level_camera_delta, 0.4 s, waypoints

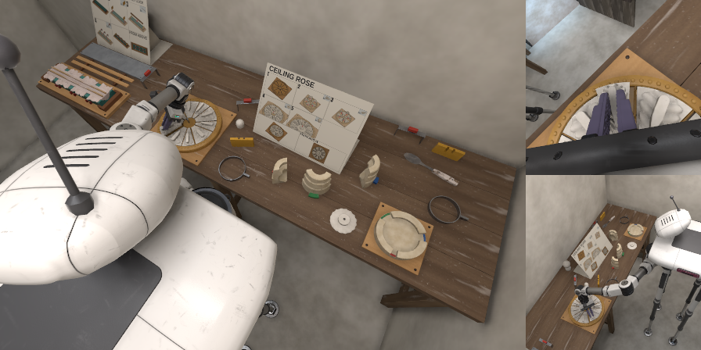R -488 888 709, -59 76 -26, -41 0 91, 11. Base. Camera 965, -7 89 45, 100 7 0

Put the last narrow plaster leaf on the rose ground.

R500509506500501499489 B500500500
